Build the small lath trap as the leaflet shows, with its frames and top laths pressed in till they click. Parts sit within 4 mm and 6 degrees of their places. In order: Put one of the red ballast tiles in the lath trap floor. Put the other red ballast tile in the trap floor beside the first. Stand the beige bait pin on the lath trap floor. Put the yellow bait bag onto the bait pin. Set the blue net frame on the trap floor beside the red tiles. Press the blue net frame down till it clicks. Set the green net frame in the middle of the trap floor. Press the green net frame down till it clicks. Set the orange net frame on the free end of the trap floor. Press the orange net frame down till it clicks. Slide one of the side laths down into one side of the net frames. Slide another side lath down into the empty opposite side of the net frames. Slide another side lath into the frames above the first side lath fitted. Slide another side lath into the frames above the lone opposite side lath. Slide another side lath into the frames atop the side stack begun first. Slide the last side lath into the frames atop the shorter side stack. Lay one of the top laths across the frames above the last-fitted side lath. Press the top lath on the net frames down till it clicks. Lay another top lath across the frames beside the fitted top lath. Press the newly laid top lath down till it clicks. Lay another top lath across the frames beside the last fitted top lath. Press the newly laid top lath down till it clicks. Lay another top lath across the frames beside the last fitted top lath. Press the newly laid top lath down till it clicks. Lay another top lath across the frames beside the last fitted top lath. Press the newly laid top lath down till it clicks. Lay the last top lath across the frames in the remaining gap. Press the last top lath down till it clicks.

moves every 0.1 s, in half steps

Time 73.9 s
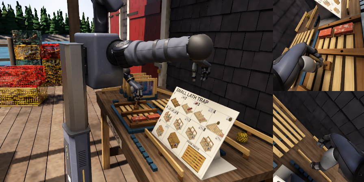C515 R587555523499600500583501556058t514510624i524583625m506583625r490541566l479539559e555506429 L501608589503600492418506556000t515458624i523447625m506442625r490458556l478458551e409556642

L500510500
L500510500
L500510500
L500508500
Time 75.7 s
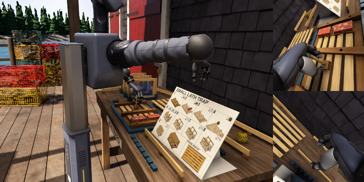C515 R588555523499600500583501556059t515510624i524584625m506584625r490541566l479539559e555506429 L501609589503600493418506556023t515472624i524435625m506434625r490460566l479461558e409557641

R525524485500506500500i500502500 L500440500l500500501
R532532481500508500500t500499500 L500430500
R541540475500510500500 L500438500
R548548472500512500500 L499458504499498502500
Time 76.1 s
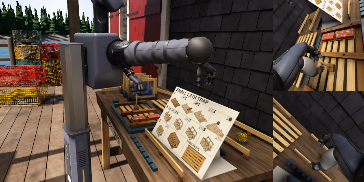C515 R595562519499600500586501550063t515508624i524586625m506586625r490541566l479539559e554509428 L501596590503600493418506556023t515472624i524435625m506434625r490460566l479461559e410553644

R555554470500514500500 L499470523499490502500
R560558466500514500500 L499470555502480501500
R558558465500514500500 L498466578502470501500
R554554467500514500500 L494464590502466501500
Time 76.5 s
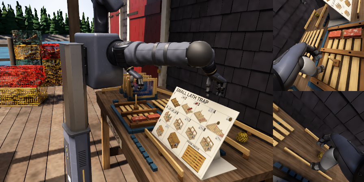C515 R608574511498600500591502541063t515508624i524586625m506586625r490541566l479539559e554512427 L501588600503600494410505544023t515472624i524435625m506434625r490460566l479461559e405546646

R552550470498514499500 L493462592503464502500
R553550468499514497500 L496458591504464501500
R559556467501514498500e512504518 L496450587503464502500
R564560464500516500500 L497442583503464502500
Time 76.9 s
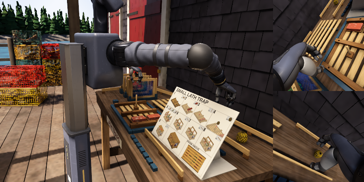C515 R620586504498600500595502531063t515508624i524586625m506586625r490541566l479539559e557514430 L499579620503600496402503518023t515472624i524435625m506434625r490460566l479461559e397535646

R568562461500516500500 L498438578503464502500
R566566460500516500500 L498438578503462502500
R566566460500518500500 L496436580502462504500
R568564461498518499500 L496436580501464503500
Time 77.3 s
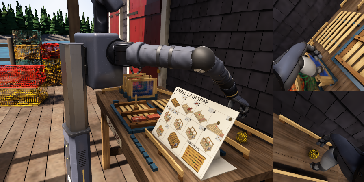C515 R634600495497600500598503519063t515508624i524586625m506586625r490541566l479539559e561518437 L499565638502600499401501489023t515472624i524435625m506434625r490460566l479461559e395529647

R562558465499514497500 L498444571501468503500
R551548472501512498500 L498454559503474502500
R532532481501510498500 L497468539503482502500
R513512492 L499486516
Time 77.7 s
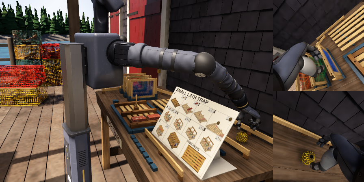C515 R645611489498600500600502509063t515508624i524586625m506586625r490541566l479539559e565523445 L498555651500600500405500470023t515472624i524435625m506434625r490460566l479461559e398528648

hold
L498500499500500500500
R500500500
hold
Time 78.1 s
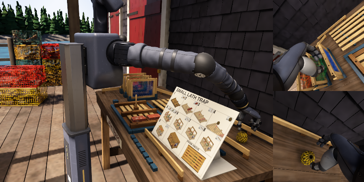C515 R646611489499600500600501509063t515508624i524586625m506586625r490541566l479539559e565524445 L498554651500600500405500469023t515472624i524435625m506434625r490460566l479461559e398529648

hold
R487504505e499494497
R474508509e497492493
R481520506
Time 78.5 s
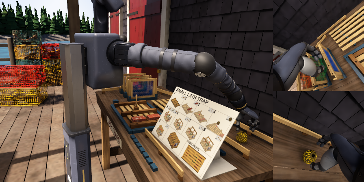C515 R643612490499600500600501509063t515508624i524586625m506586625r490541566l479539559e565523445 L498554651500600500405500469023t515472624i524435625m506434625r490460566l479461559e398529648

R493536500
R500544500
R500544500
R500534500
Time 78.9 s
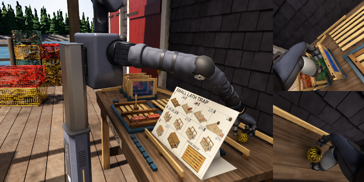C515 R642621490498600500600502509063t515508624i524586625m506586625r490541566l479539559e565527447 L498554651500600500405500469023t515472624i524435625m506434625r490460566l479461559e398529648

R500524500
R500512500
hold
hold
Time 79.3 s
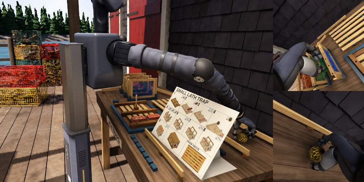C515 R642624490499600500600501509063t515508624i524586625m506586625r490541566l479539559e566529449 L498554651500600500405500469023t515472624i524435625m506434625r490460566l479461559e398529648

Rt500504500i500496500m500496500
Rt500505500i500495500m500495500
Ri500495500m500495500
Rt500504500i500495500m500495500
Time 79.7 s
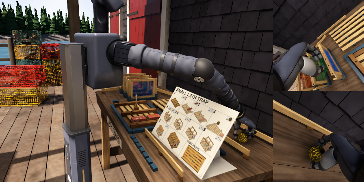C515 R642624490499600500600501509054t515512624i524581625m506581625r490541566l479539559e566529449 L498554651500600500405500469023t515472624i524435625m506434625r490460566l479461559e398529648

Rt500504500i500495500m500495500
Rt500504500i500495500m500495500
Rt500504500i500495500m500495500
Rt500504500i500495500m500495500
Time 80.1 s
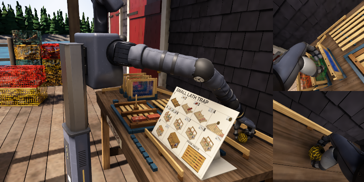C515 R642624490499600500600501509045t515516625i524576626m506575625r490541566l479539559e566529449 L498554651500600500405500469023t515472624i524435625m506434625r490460566l479461559e398529648

Rt500499500i500500499m500495500
Rt500503500i500498500m500499500
Rt500509499i500496500m500497499r500500499l500500499
Rt501516497i499493499m500495498r500500497l501500497
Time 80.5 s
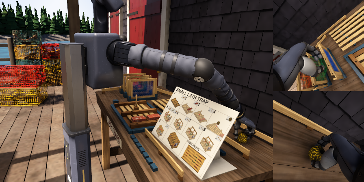C515 R642624490499600500600501509043t515516625i524574626m506573626r490541566l478539559e566529449 L498554651500600500405500469023t515472624i524435625m506434625r490460566l479461559e398529648

Rt501516497
Rt501516497i499491498m500492497r500500497l501501497
Rr500500497l501501498
Rl500501498
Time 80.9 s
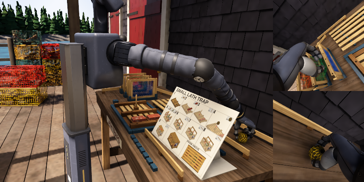C515 R642624490499600500600501509041t515517624i524574625m506573625r490541562l479540555e566529449 L498554651500600500405500469023t515472624i524435625m506434625r490460566l479461559e398529648

Rm500492498r500500497l500500498
R499494502
R499472502r500501497l500501498
R499446502500498500500
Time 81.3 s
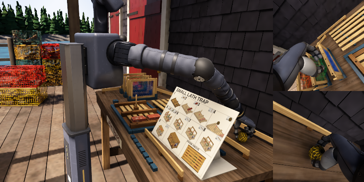C515 R642622490499600500600501509041t515517624i524574625m506573625r490541559l479540553e565528448 L498554652500600500405500469023t515472624i524435625m506434625r490460566l479461559e398529648

R482434512499492502500e491462470
R461436525499484502500r499501498l500501499e488460465
R441446540500474500500e482468459
R425458553500468500500e482478463 Le497494501
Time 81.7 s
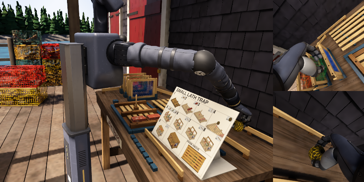C515 R635609495499600500598502521041t515517624i524574625m506573625r490542556l478542551e562520440 L498554651500600500405500469023t515472624i524435625m506434625r490460566l479461559e398529648

R417464557499464502500e484484470 L500500500
R416466559501464503500e488486475
R416470559501462503500e488490482
R416470559499462502500e491490489
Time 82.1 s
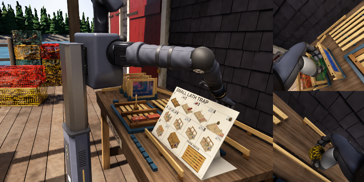C515 R617601508498600499588502547041t515517624i524574625m506573625r490542556l478542551e559517434 L498554651500600500405500469023t515472624i524435625m506434625r490460566l479461559e398527648

R416470559499464502500e496490495
R416470559502464501500e498488499
R415470558501464503500
R416470556499464502500
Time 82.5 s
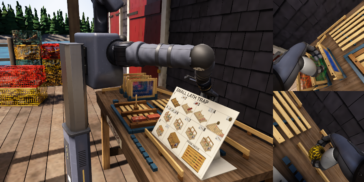C515 R598594521498600498572503569041t515517624i524574625m506573625r490542556l478542551e559515434 L498554651500600500405500469023t515472624i524435625m506434625r490460566l479461559e398527648

R417470557500462500500
R416470559501462503500
R415474561501466503500e516482533
R415478561500468500500e520482538
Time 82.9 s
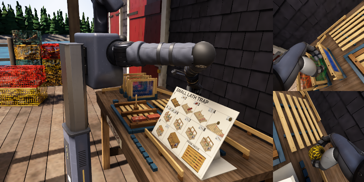C515 R579588534498600497550503586041t515517624i524574625m506573625r490542556l478542551e562512439 L498554651500600500405500469023t515472624i524435625m506434625r490460566l479461559e398528648

R415482561500470500500e522488546
R412490561499474502500e525490556
R411496560500476500500e524496567
R412498561502478501500e523498569
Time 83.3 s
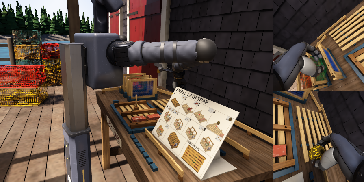C515 R560586548500600496531504595041t515517624i524574625m506573625r490542556l478542551e567510451 L498554651500600500405500469023t515472624i524435625m506434625r490460566l479461559e398528648

R412502561502480501500e521502580
R413504560502480501500e517504585
R413502560502480501500
R412502561502482501500
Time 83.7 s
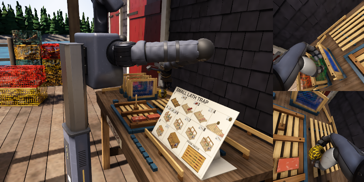C515 R541586561500600497516503599041t515517624i524574625m506573625r490542556l478542551e571511470 L498554652500600500405500469023t515472624i524435625m506434625r490460566l479461559e398527648

R412502561500482500500
R413502560501480498500e496510599
R413502560503480499500e488506599
R415502558502482501500e482506597
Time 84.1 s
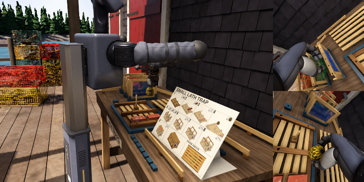C515 R522587575500600497501503600041t515517624i524574625m506573625r490542556l478542551e570513492 L498554652500600500405500469023t515472624i524435625m506434625r490460566l479461559e398528648

R422500554502484501500e480506586
R431502548502484501500 Le500502500
R444502539502486501500
R455502530500490500500
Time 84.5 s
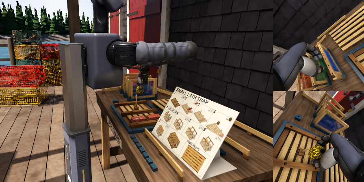C515 R506588586500600498489502599041t515517624i524574625m506573625r490542556l478542551e565515509 L498555652500600500405500469023t515472624i524435625m506434625r490460566l479461559e398528648

R468500522500494500500
R478500514502496501500
R489498505
R497498501
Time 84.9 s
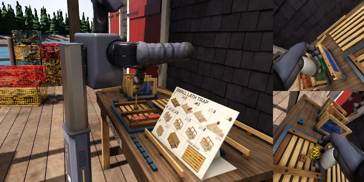C515 R501588589500600498486502599041t515517624i524574625m506573625r490542556l478542551e563516514 L498554652500600500405500469023t515472624i524435625m506434625r490460566l479461559e398528648

hold
hold
hold
R501504498
R501508498
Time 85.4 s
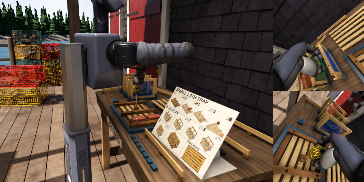C515 R501588589500600498486502599041t515517624i524574625m506573625r490542556l478542551e563516514 L498554652500600500405500469023t515472624i524435625m506434625r490460566l479461559e398528648

R503510499
R503510499
R501510498
R501510498t502515497r500501499
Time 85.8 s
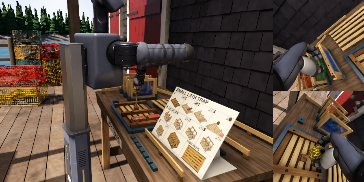C515 R501590589500600498486502599041t515517624i524574625m506573625r490542556l478542551e563518514 L498554652500600500405500469023t515472624i524435625m506434625r490460566l479461559e398528648

R500510500
R500510500
R500510500
R500510500
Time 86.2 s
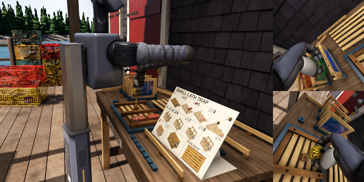C515 R502593589500600498486502599041t516517624i524574625m506573625r490543556l478542551e563520514 L498554652500600500405500469023t515472624i524435625m506434625r490460566l479461559e398528648

R500510500
R500510500
R498506499
Re497496505
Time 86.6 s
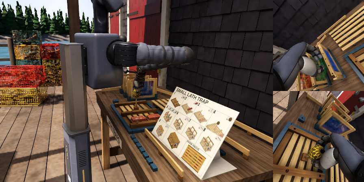C515 R502595589500600498486502599041t516517624i524574625m506573625r490543556l478542551e563522514 L498554652500600500405500469023t515472624i524435625m506434625r490460566l479461559e398528648

hold
hold
R501520498
R499542497
